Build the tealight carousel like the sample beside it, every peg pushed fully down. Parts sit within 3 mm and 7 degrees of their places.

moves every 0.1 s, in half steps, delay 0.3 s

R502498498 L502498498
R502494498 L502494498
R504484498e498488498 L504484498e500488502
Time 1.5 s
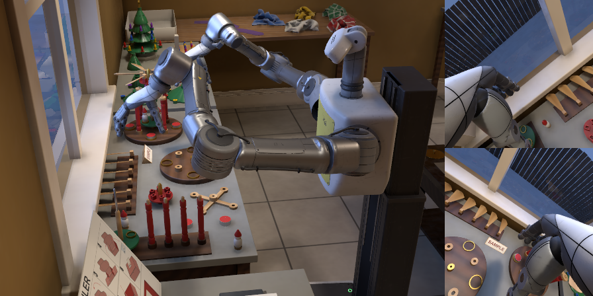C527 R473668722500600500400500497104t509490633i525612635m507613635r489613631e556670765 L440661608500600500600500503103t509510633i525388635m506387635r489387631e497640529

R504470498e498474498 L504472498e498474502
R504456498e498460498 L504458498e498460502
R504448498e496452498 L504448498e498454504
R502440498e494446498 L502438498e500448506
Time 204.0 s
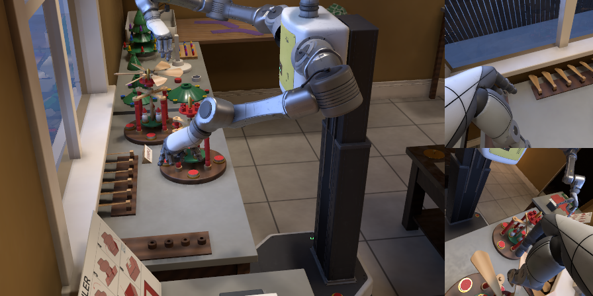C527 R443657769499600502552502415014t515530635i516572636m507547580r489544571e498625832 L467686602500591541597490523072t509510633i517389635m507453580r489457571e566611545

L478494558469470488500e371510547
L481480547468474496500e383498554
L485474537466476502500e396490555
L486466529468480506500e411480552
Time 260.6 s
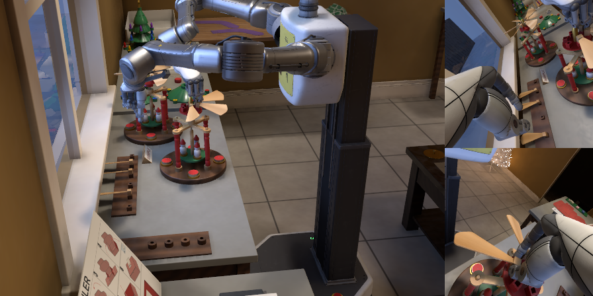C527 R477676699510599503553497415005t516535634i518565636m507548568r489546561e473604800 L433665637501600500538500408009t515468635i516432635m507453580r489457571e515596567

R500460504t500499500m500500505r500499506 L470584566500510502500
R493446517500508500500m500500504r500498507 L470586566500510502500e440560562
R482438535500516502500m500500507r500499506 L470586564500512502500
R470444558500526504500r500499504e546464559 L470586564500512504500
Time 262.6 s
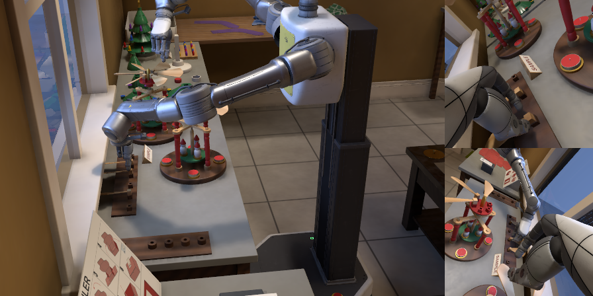C527 R445652751500600499477499403010t516532634i517569636m507547580r489544571e511591836 L413730676500600500511500401009t515468635i516432635m507453580r489457571e483644611

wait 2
R504498496 L504498498
R506498494 L504496496
hold
R504498496
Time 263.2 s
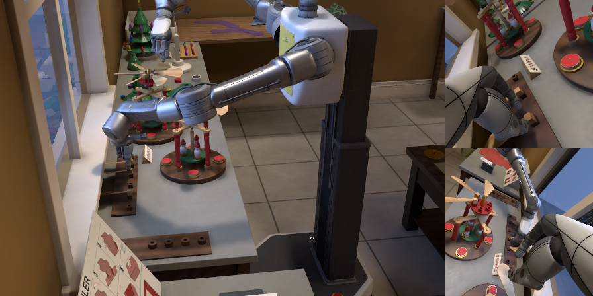C527 R444652751500600500477500403010t516532634i517569636m507547580r489544571e511591836 L413730676500600500512500401009t515468635i516432635m507453580r489457571e483644611

hold
hold
R502498498 L504510498
L504520498
L504526498
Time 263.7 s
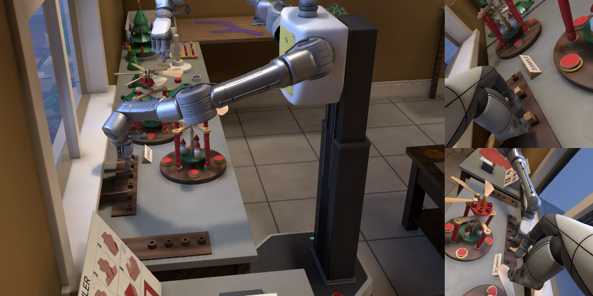C527 R445652750500600500477500403010t516532634i517569636m507547580r489544571e511591836 L413730676500600500512500401009t515468635i516432635m507453580r489457571e483643611

L504520498
L504510498
hold
hold
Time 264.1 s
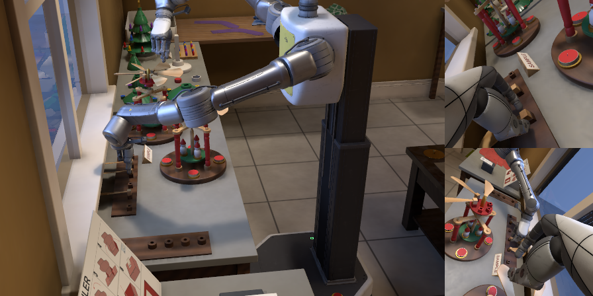C527 R445652750500600500477500403010t516532634i517569636m507547580r489544571e511591835 L414734675500600500511500401009t515468635i516432635m507453580r489457571e483646612

Lt501496499i500501500
Lt501493499i500504500
Lt501494500
Li501505500
Lt500502500i501505500
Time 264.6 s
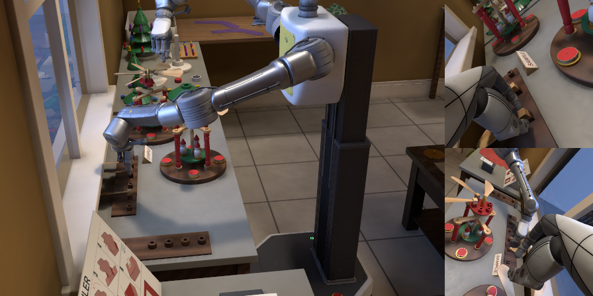C527 R445652750500600500477500403010t516532634i517569636m507547580r489544571e511591835 L414735675500600500512500401007t516466634i516432635m507453580r489457571e483647613

Lt500497499i500503499
Lt501491497i501506497m500500498r500500498
Lt501487496i501509496m500500496r500500497
L504496500t501488496r500500497
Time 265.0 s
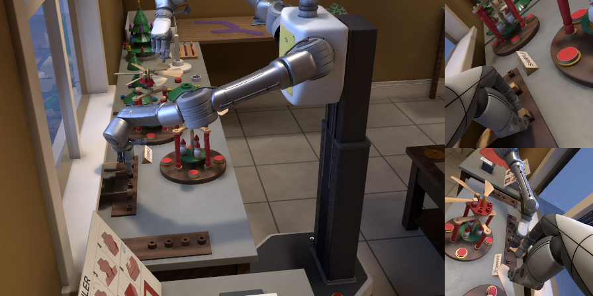C527 R445652750500600500477500403010t516532634i517569636m507547580r489544571e511591835 L414735675500600500512500401003t516464635i517436636m507453580r489457571e483647613

L504488500t501489497m500500497r500500497
L502478500t501490497m500500497r500500497
L502474498t501490497m500500497r500500497
L504476498
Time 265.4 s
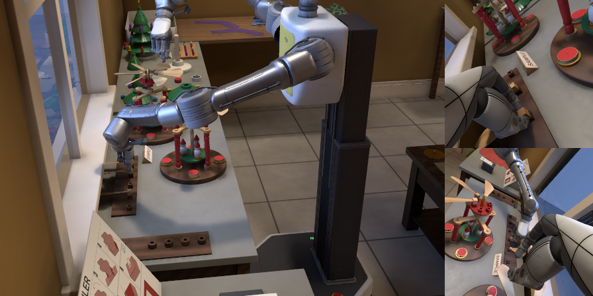C527 R445652750500600500477500403010t516532634i517569636m507547580r489544571e511591835 L414735675500600500512500401001t517461634i517436635m507453576r489456568e483647612

L504484498t501490497m500500497r500499497
hold
Lt501490497m500500497r500499497
L502498500t501490497m500500497r500499498
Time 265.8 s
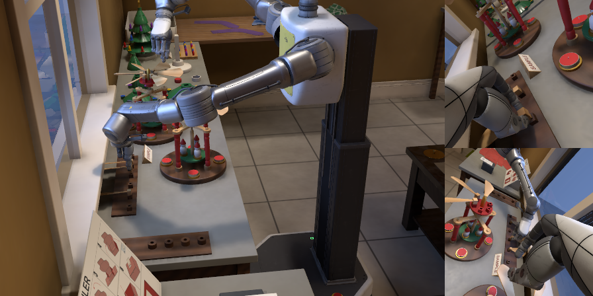C527 R445652750500600500477500403010t516532634i517569636m507547580r489544571e511591835 L414730675500600500512500401001t517461634i517436635m507453573r489456565e483645611

hold
Lt501490497m500499498r500498499
L508496499
L524490500e501484486
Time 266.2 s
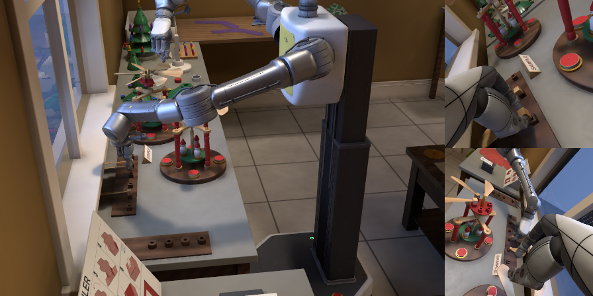C527 R445652750500600500477500403010t516532634i517569636m507547580r489544571e511591835 L413730675500600500512500401001t517461634i517436635m507453570r489455561e483644611

L544480503
L560456504500504500500
L565438508500510500500
L553428508500522500500
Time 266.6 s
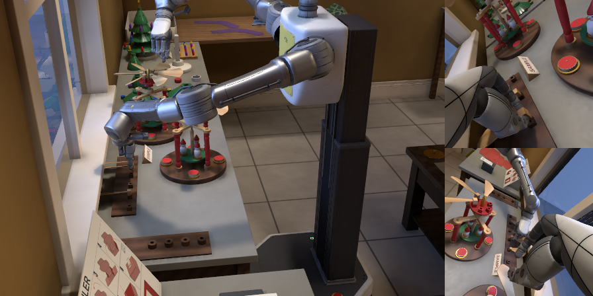C527 R445653750500600500477500403010t516532634i517569636m507547580r489544571e511591835 L416729676500600500512500401001t517461634i517436635m507452568r489453560e483643609

L539430511500532500500e500470494
L529434514500538500500e494476506
L529436518500538500500e493482513
L533438518500538500500e491484515
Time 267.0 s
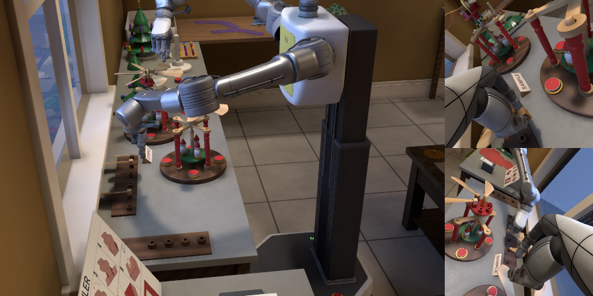C527 R445652750500600500477500403010t516532634i517569636m507547580r489544571e511591836 L427717678499600500501500400001t517461634i517436635m507452568r489453560e485633600

L535436518500540500500e491478517
L539442517500540500500e491480517
L537440519500540500500e489482521
L537440519500538500500e489476521
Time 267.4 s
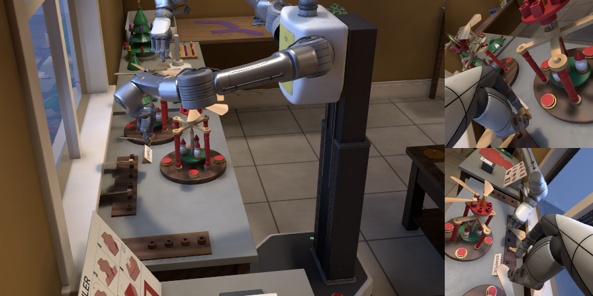C527 R445652750500600500477500403010t516532634i517569636m507547580r489544571e511590835 L433705681498600500475499403001t517461634i517436635m507452568r489453560e485627600

L537442519500538500500
L537440519500538500500
L539440519500540500500
L541442519500540500500
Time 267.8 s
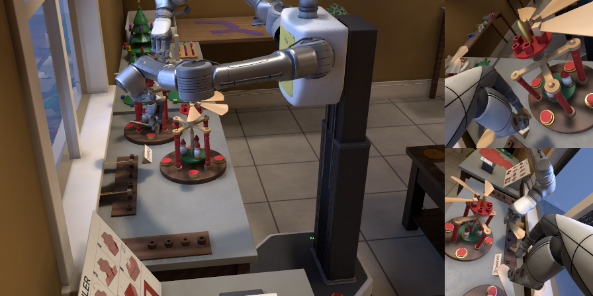C527 R445653750500600500477500403010t516532634i517569636m507547580r489544571e511591835 L441693685497600500450499413001t517461634i517436635m507452568r489453560e483622602

L540444521500538500500e490472531
L542444521500538500500
L542446521500538502500
L546450521500538502500
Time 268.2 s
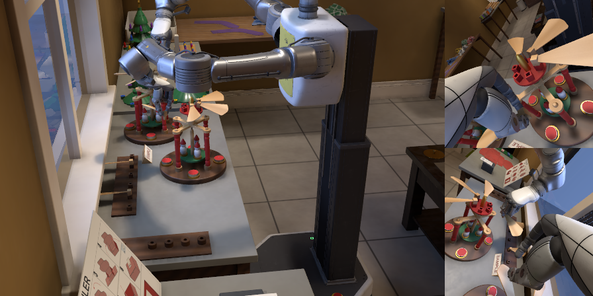C527 R445652750500600500477500403010t516532634i517569636m507547580r489544571e511591835 L448682690496600501428498431001t517461634i517436635m507452568r489453560e482617606

L546450523500538502500
L550454525500538500500
L552462526500538500500e493478537
L554480526500538502500
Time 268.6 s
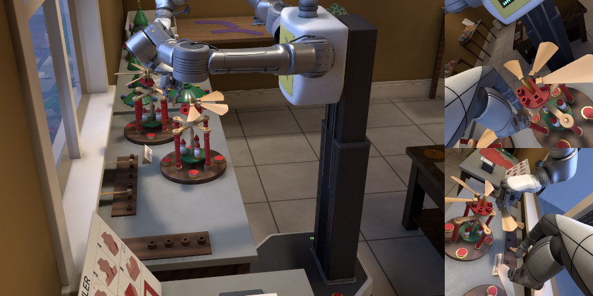C527 R445653750500600500477500403010t516532634i517569636m507547580r489544571e511591835 L456671694495600502412497452001t517461634i517436635m507452568r489453560e480611611

L552500526500534502500
L539522517500526500500
L523534508502516500500
L510526501502508500500
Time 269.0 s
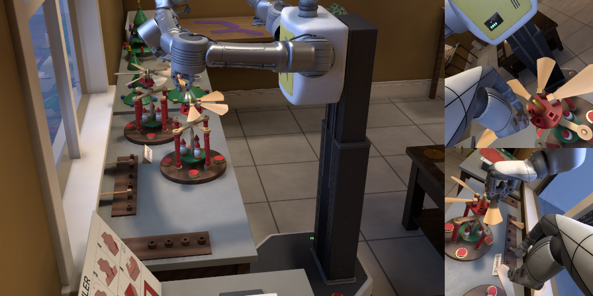C527 R445652750500600500477500403010t516532634i517569636m507547580r489544571e511591835 L467665700495600504403496477001t517461634i517436635m507452568r489453560e479607617

L504510500
hold
hold
L504498498
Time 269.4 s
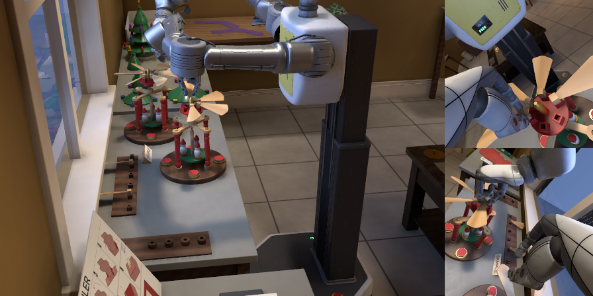C527 R445653750500600500477500403010t516532634i517569636m507547580r489544571e511591835 L470671703495600505401496488001t517461634i517436635m507452568r489453560e478611621

hold
hold
L504502500
L506506500
L506510500
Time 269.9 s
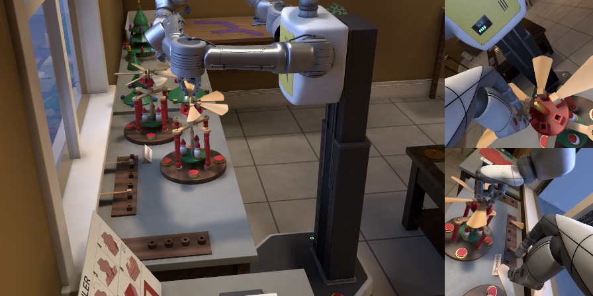C527 R445652750500600500477500403010t516532634i517569636m507547580r489544571e511591835 L470671703495600505401496488001t517461634i517436635m507452568r489453560e478611621

L504510498
L504506498
L502502498
L502500498
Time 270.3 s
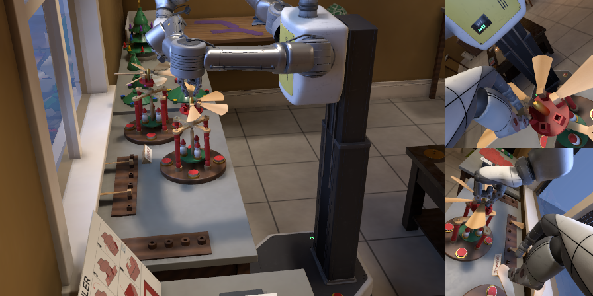C527 R445652750500600500477500403010t516532634i517569636m507547580r489544571e511591835 L471672703495600505401496488001t517461634i517436635m507452568r489453560e478612621

hold
hold
hold
hold
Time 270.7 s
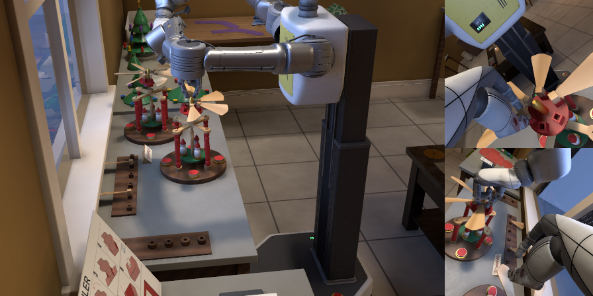C527 R445652750500600500477500403010t516532634i517569636m507547580r489544571e511591835 L471673703495600505401496488001t517461634i517436635m507452568r489453560e478612621

hold
L504500496
hold
hold
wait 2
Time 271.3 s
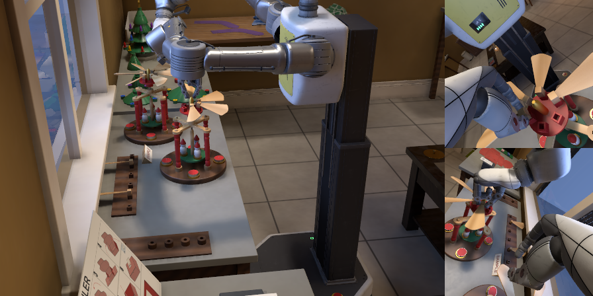C527 R445652750500600500477500403010t516532634i517569636m507547580r489544571e511591835 L471673703495600505401496488001t517461634i517436635m507452568r489453560e478612621

L500504500498504498500
L500510502498508494500
L498514502497508492500e494512526
L500512502498506494500e496508522
L500506500498504498500
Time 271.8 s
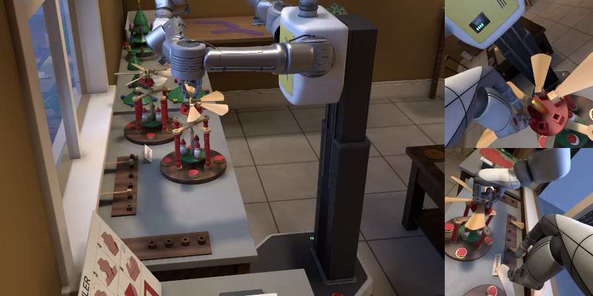C527 R445652750500600500477500403010t516532634i517569636m507547580r489544571e511591835 L471674703496600504401496489001t517461634i517436635m507452568r489453560e477613621

L502502498
hold
hold
hold
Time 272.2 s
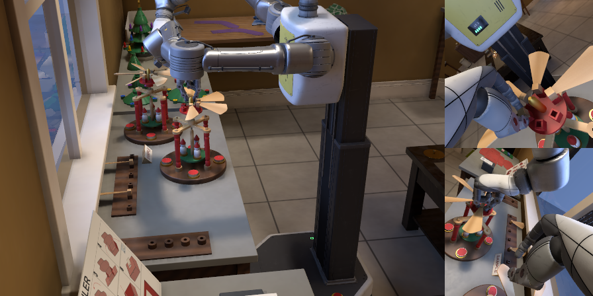C527 R445653750500600500477500403010t516532634i517569636m507547580r489544571e511591835 L470676703500600503400500493001t517461634i517436635m507452568r489453560e477614625

L504498498502500502500t501492497i501507498
L506498498504500506500t500497499i500502499
L506498498t500501500i500499500
hold
